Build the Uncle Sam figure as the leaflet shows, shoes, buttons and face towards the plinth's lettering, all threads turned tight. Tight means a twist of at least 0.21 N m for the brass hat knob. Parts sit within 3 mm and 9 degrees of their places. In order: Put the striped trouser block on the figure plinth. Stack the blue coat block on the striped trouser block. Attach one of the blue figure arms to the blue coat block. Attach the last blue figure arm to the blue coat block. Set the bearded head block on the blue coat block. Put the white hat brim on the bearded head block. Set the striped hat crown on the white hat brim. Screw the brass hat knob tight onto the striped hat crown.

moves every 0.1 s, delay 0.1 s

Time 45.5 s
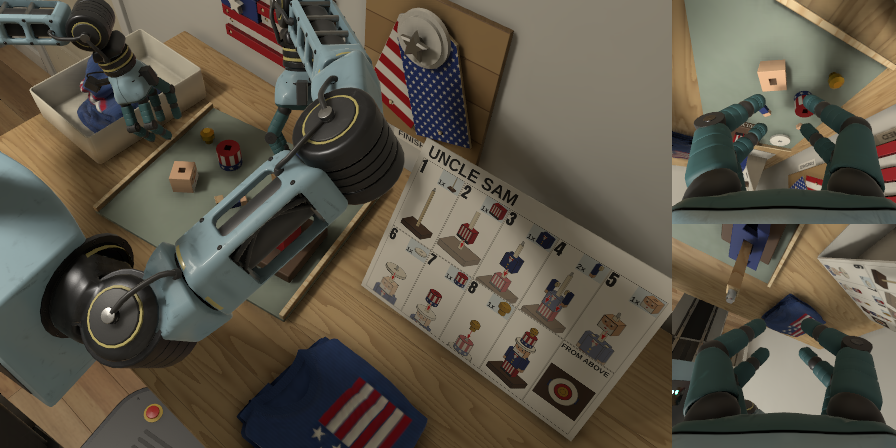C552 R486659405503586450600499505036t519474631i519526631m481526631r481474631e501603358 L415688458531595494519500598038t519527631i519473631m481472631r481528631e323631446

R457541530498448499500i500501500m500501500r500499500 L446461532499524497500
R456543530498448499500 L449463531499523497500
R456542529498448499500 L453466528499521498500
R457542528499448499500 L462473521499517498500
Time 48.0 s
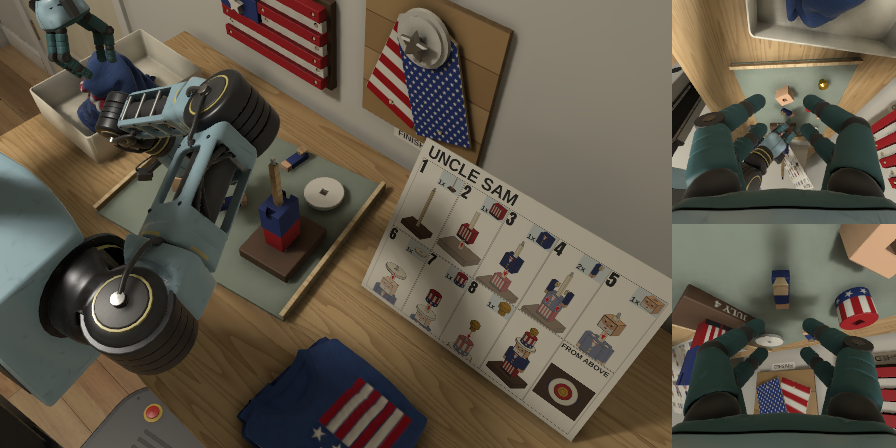C552 R445704437557581518469500595038t519473631i519527631m481527631r481473631e467622387 L387669475531593478558500582038t519527631i519473631m481472631r481528631e311628439

L501499498
hold
hold
R501505498
R501512498500499501500
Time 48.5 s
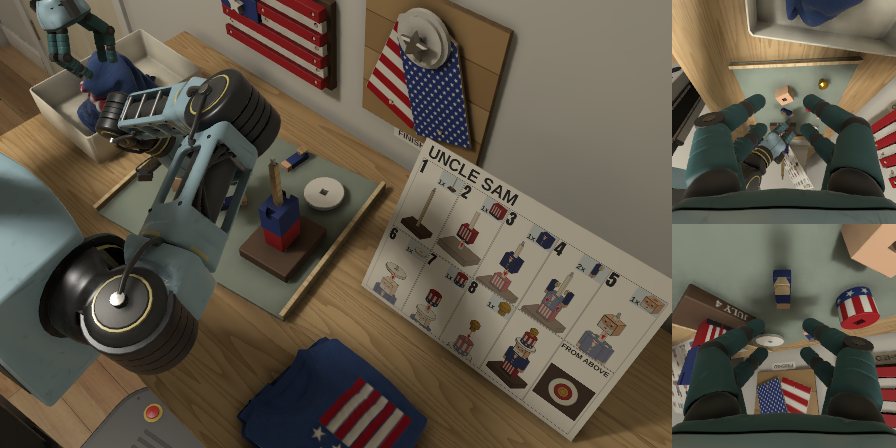C552 R445704437557581518469500595038t519473631i519527631m481527631r481473631e468622387 L387668474531593478558500582038t519527631i519473631m481472631r481528631e311628440

R502523498e501516501
R502531498500498501500e503527501
R502534498e502532501 Le501501501
R501531498e501531500
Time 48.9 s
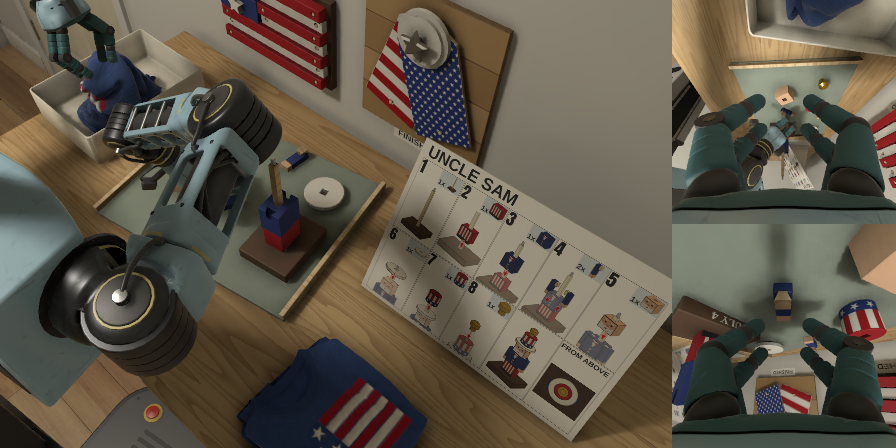C552 R445711437556581518468500595038t519473631i519527631m481527631r481473631e468626387 L387668474531593478558500582038t519527631i519473631m481472631r481528631e311628440

R501523498e502527499
R500515498e503521498
R500508498
hold
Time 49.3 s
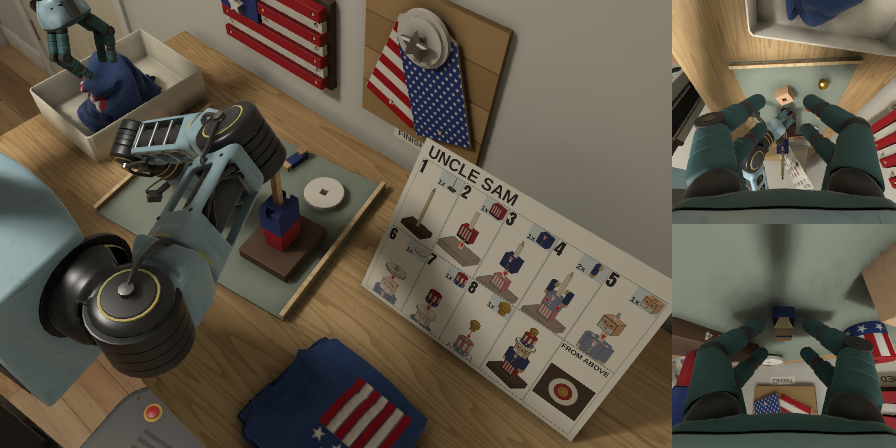C552 R445718437555581519468501595038t519473631i519527631m481527631r481473631e469635387 L387669474531593478558500582038t519527631i519473631m481472631r481528631e311629440

hold
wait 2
Rt500512500i500490500m500501500r500499500
hold
Ri500490500
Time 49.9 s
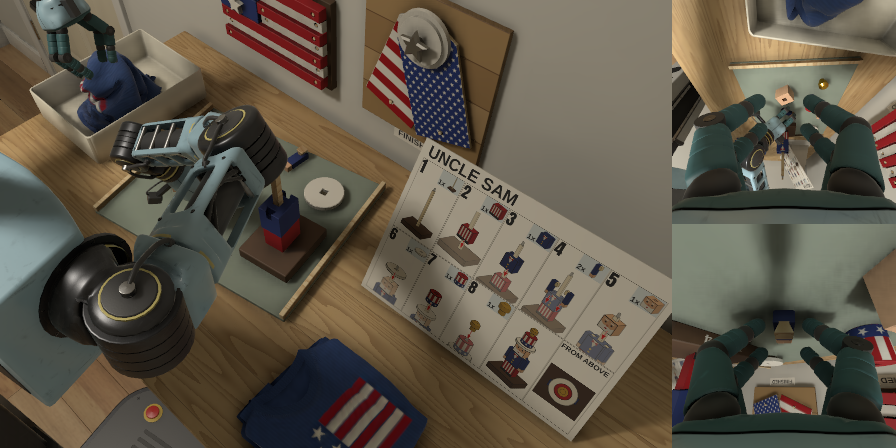C552 R445719437555581519467500595038t519473631i519527631m481527631r481473631e469637387 L387668474531593478558500582038t519527631i519473631m481472631r481528631e311629440

hold
Rt500502500i500494500
Rt500504499i500491498
Rt500505499i500488497
Rt500506498i500487496
Rt500508498i500486495
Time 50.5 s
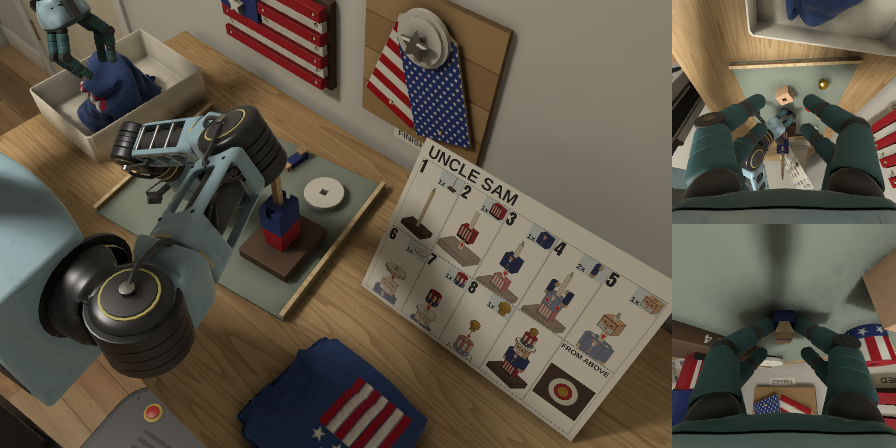C552 R445719437555581519467500595018t519483632i519517632m481528631r481472631e469637387 L387668474531593478558500582038t519527631i519473631m481472631r481528631e311629440

Rt500509497
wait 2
R501496499
R500491498500501501500
R499485496499503504500
R497481493498506508500
R493481489496511517500
